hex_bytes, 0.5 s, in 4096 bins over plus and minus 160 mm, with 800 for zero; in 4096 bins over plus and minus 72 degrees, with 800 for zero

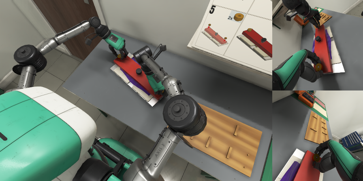R 54 715 351, 0 100 0, 64 0 -77, 24, tips 13 26 124, 23 67 125, 6 64 125, -10 43 56, -22 42 51. L -165 713 579, 1 100 0, -90 1 43, 24, tips 16 -27 124, 25 -65 125, 6 -67 126, -10 -43 56, -22 -42 51. Base. Camera 783, -9 89 44, 100 10 0

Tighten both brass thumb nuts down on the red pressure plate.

80880C8027FD80431DA9F7FF7C58038008228007FF8348028008008008008008007F77E68017F27F8321AD180483C8048037BA8038017D28028047FE80F8008008008057FE7FF
